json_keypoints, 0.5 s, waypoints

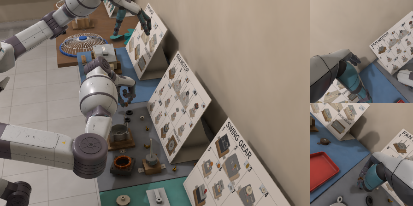R 670 243 49, 5 3 -100, 87 48 6, 1, tips 21 43 153, 24 73 154, 9 54 80. L 709 399 320, 0 0 -100, -100 0 0, 119, tips 22 14 152, 30 -130 154, 6 -130 154. Camera 737 -1276 1004, 3 84 -54, 100 -5 -2
{"right": {"points": [663.6, 239.8, 168.5, 660.6, 237.9, 48.1, 678.7, 247.9, 49.3], "thumb": [21.2, 42.6, 153.0], "index": [24.1, 73.3, 154.4], "middle": [8.9, 54.1, 79.9]}, "left": {"points": [709.5, 398.8, 440.4, 639.9, 398.5, 320.4, 778.9, 398.6, 320.4], "thumb": [21.5, 13.7, 151.9], "index": [29.9, -129.6, 153.6], "middle": [5.8, -130.1, 154.5]}}

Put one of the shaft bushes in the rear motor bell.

{"right": {"points": [648.3, 128.4, 225.5, 644.7, 126.9, 105.1, 663.1, 134.5, 106.1], "thumb": [22.5, 48.9, 150.8], "index": [24.9, 67.6, 152.6], "middle": [8.9, 56.1, 78.9]}, "left": {"points": [709.3, 397.3, 441.0, 639.7, 397.2, 321.0, 778.7, 397.2, 321.0]}}
